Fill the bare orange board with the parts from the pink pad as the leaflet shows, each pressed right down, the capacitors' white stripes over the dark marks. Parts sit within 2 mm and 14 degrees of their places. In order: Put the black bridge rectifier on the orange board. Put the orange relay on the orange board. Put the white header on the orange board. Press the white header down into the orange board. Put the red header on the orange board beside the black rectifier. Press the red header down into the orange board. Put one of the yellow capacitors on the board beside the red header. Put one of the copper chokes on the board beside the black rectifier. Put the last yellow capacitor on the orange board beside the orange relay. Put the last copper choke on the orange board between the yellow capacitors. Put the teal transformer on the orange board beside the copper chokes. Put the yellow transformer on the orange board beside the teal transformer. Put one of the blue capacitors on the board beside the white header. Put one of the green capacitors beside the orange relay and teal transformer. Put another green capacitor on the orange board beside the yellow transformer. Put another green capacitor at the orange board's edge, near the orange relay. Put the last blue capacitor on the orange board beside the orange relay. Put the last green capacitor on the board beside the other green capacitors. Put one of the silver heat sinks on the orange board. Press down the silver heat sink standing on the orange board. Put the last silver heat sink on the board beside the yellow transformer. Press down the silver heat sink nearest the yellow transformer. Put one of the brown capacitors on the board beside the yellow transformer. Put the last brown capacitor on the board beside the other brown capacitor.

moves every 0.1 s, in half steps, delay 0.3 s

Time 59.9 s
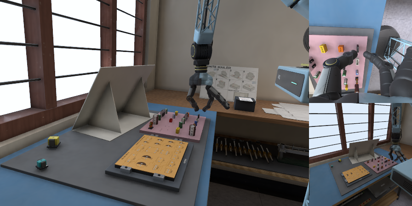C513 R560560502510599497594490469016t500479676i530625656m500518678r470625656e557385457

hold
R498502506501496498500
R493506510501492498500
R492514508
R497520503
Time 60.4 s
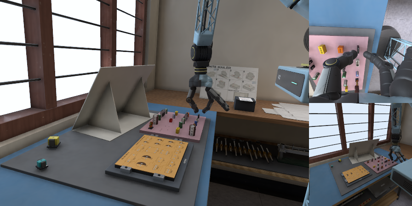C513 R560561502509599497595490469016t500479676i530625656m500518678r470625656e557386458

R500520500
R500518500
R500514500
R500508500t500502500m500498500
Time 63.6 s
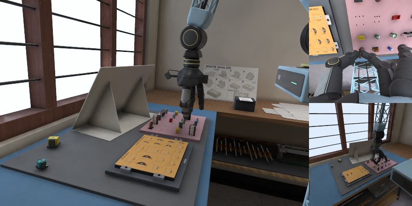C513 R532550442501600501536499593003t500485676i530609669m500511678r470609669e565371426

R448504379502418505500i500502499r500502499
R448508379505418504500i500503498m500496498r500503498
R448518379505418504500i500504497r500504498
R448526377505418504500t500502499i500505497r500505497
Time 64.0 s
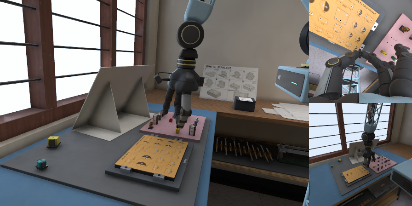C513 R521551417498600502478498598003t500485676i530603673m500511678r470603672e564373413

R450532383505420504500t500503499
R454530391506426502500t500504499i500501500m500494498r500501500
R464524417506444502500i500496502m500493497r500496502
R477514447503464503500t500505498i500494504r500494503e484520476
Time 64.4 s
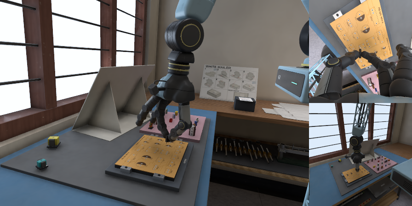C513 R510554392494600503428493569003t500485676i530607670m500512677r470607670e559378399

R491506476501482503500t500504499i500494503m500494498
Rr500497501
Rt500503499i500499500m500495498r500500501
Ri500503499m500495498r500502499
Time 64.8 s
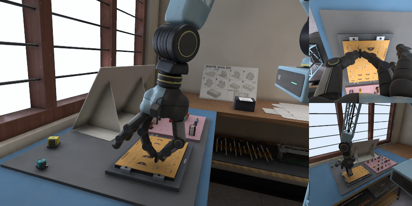C513 R503559374491600504406491533003t500485676i530605671m500512677r470605671e554385390

Rt500502499i500505497m500497499r500505498
Rt500501499i500507496r500506496
R499500502i500508495m500498499r500508495
R498504504497500497500t500501500i500508495r500508495
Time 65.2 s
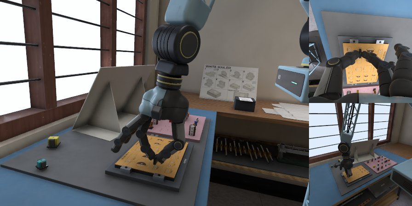C513 R503559373491599503405490530003t500485676i530603672m500512678r470603672e554385390

R498508506496500494500t500502500i500506496m500496499r500506496
R498510506495500496500t500504499i500501500m500494498r500500499
R499506502i500495503r500497502
Ri500496503r500494504
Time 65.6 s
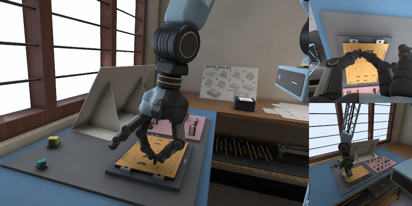C513 R502559373491600503405490531004t500485676i530610668m500512678r470610668e553385391

Rt500503499i500500499m500496499r500496503
Rt500502499i500501499m500497499r500499500
Ri500502498r500503498
Ri500503498m500498499r500506496
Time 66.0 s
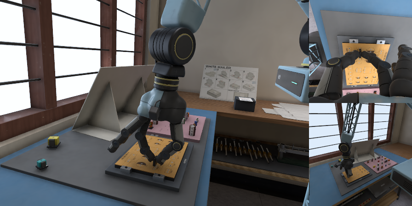C513 R502561374493600501405493531003t500485676i530610668m500512678r470611667e551386394

R500502500t500501499i500505496r500507496
R501504503i500506496r500506496
R501504503t500501500i500505496r500504497
R501504503t500502500i500503498m500497499r500504496
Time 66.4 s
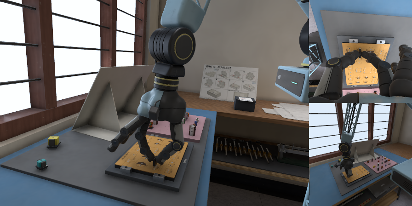C513 R502561374493600501405493531004t500485676i530612666m500512678r470612667e551386395

R501506503t500504499i500499501m500495498r500503497
R500508500i500496503r500502498
R500506500t500502499m500496499
Rm500497499
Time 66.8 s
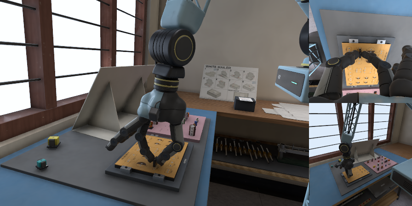C513 R502561374493600501405493531004t500484676i530618662m500512678r470616664e550387394

Ri500501500m500498499r500505496
Ri500502499r500506495
R500500500i500502498r500507494
Rt500501500i500504496
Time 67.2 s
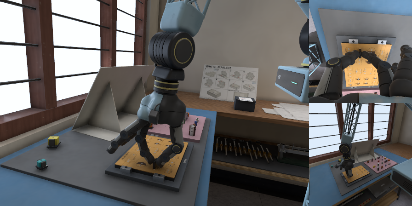C513 R502563374493600501405493531004t500485676i530615665m500512678r470614666e549388394

R500504500m500496499
R500506500t500502500i500506495r500504496
Rt500502499i500505496r500504497
R500498500i500504497m500498499r500503497
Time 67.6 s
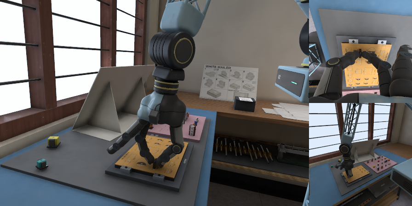C513 R502563374493600501405493531004t500485676i530614666m500512678r470616665e549388394

Rt500501500i500501499m500499500r500501499
Rt500499500i500499501m500501500r500499501
hold
Rt500499500i500498502m500501500
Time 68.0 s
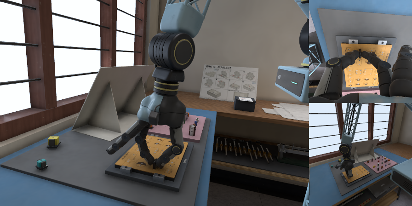C513 R502563374493600501405493531004t500485676i530616664m500512678r470617663e549388394

Rt500498500i500499501m500501500
Rt500496500m500503500
Rt500495500i500502498m500504500r500501499
Rt500497500i500506495m500504500r500505496
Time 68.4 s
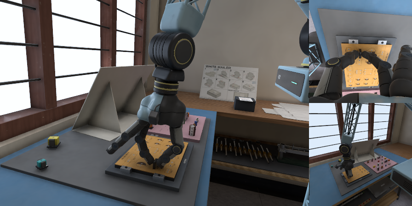C513 R502563374493600501405493531006t500484676i530616665m500513678r470617664e549388394

Ri500508494m500503500r500506495
Ri500507494r500506495
Ri500504496r500504496
R500498500i500503498
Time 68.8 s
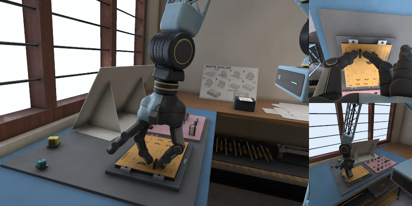C513 R502563374493600501405493531014t500480676i530616664m500517678r470618663e549388394

R500488500i500505496r500502498
R501476503500502500500i500504496r500505496
R507468518500512500500
R514470539499526497500t500499499m500501500r500503497
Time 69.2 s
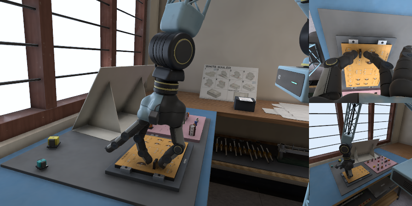C513 R502563374493600501405493531015t500479676i530621661m500518678r470621660e549388394

R522482570497546497500t500495499m500505500
R530494598494566498500
R538500619494578498500
R540500624495582496500
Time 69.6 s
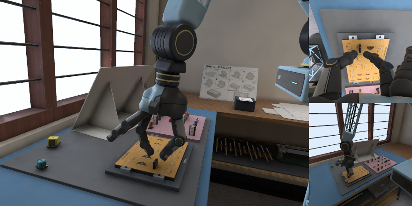C513 R503558376493600501407493536015t500479676i530624657m500518678r470625657e553383396

R541500627495584496500
R539500626495584496500
R539498626498584495500
R541500627498584495500
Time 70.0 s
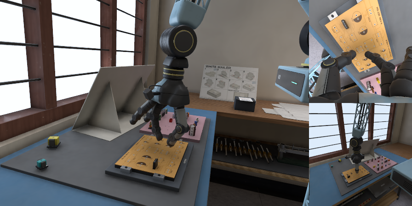C513 R510557400496600500439497579025t500475675i530625657m500523678r470625657e555380407

R540500624500582496500
R541500627500582496500e509498565
R540500624500582496500e508500562
R540500624501584494500e508502558
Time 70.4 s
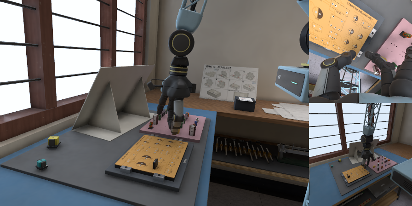C513 R518557425499600499494501600025t500475675i530625657m500523678r470625657e556378421

R540500624502584494500
R540500624502584494500
R539500626502582494500
R539500626502582494500
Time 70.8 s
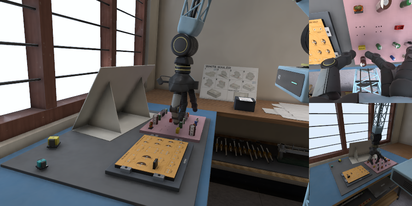C513 R526557447501600499545501589025t500475675i530625657m500523678r470625657e558378434

R540504624505582493500
R540506624505582493500
R540514620505580493500
R536518614506576496500
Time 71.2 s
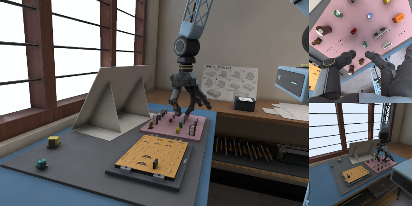C513 R535557476504600498591497542025t500475675i530625657m500523678r470625657e558380444

R528518586506558496500
R517512555503536497500
R509506526503516497500
hold
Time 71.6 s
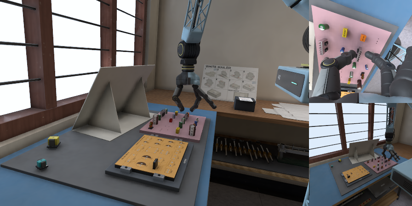C513 R543559500507600497599493486025t500475675i530625657m500523678r470625657e554387452

hold
hold
R500500500500500500500
R500502500
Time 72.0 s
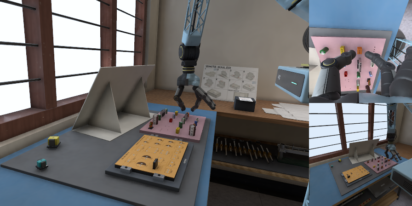C513 R545561508508600498595491469025t500475675i530625657m500523678r470625657e551390455

R500508500
R499516502499498502500
R499522502
R502522501
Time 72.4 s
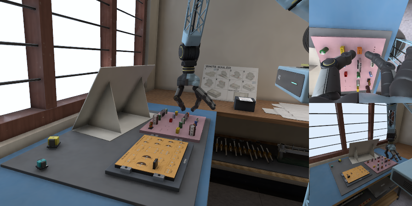C513 R545561508508600498595491469025t500475675i530625657m500523678r470625657e551390455

R501518498
R500510500t500501500m500498500
R499504502t500504500m500495500
hold
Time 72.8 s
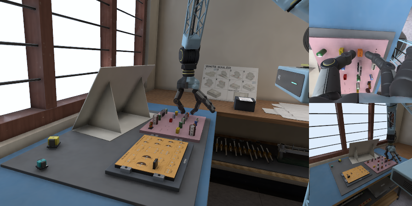C513 R545565508508600497595492470025t500475675i530625657m500523678r470625657e550393458

Rt500504500m500495500
Rt500504500m500496500
Rt500504500
Rt500502499i500499501m500495498r500499501
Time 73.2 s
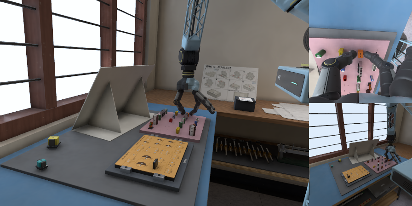C513 R545566508508600498595492470018t500478675i530625657m500519678r470625657e549394459

Rt500505498i500494505m500490496r500493506
Rt500508497i500493506m500485494
Ri500492506r500492506
Rt500509497i500492506r500492506
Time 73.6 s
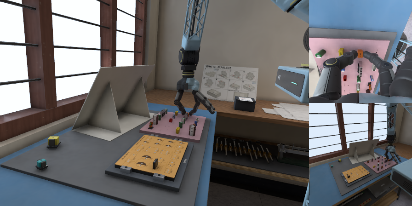C513 R545566508507600498595492470013t500480675i530624657m500516678r470624657e549394459

R500496500i500492506r500492506
R500490500i500492505r500492505e507492499
R500482500i500492505r500492505e509486495
R501474498i500492505r500492505e510482487
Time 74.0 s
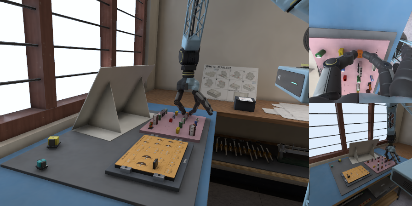C513 R545566508508600498595492470011t500481675i530615665m500515677r470614665e549394459

R499462493498488499500i500492505r500492505e517472477
R498452484498474499500i500492505r500492505
R495454472497450501500i500492504r500494503
R491468459495430502500
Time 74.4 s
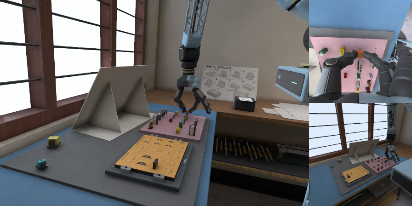C513 R545562508507600497595492470011t500481675i530605671m500515677r470605671e551391457

R489484454493416501500
R488494451493412501500i500498501r500498501
R487500449493410501500
R487500449493410501500
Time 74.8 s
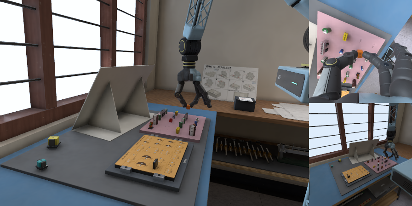C513 R544554501507600498599493509011t500481675i530596676m500515677r470597675e557383453

R488500451492410503500
R489500450490412502500
R489500450492412503500
R489500450492410503500
